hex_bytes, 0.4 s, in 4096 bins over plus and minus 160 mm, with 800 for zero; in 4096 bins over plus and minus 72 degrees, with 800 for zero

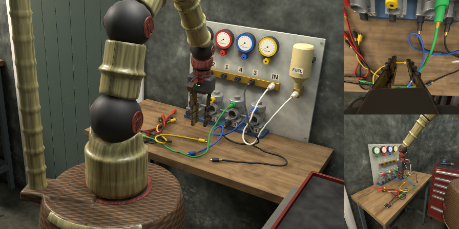R 126 665 1509, 3 100 7, 89 0 -46, 30. Base. Camera 746, 1 39 92, 100 -3 0

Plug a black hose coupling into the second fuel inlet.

8077FE7FC800800800C52800800800
